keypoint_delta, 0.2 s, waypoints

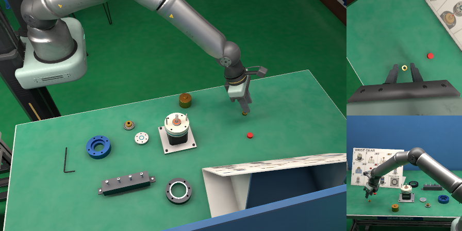R 247 774 640, 41 90 -14, -31 0 -95, 33. Camera 827, -1 79 61, 100 2 0

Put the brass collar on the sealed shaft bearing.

R500510500
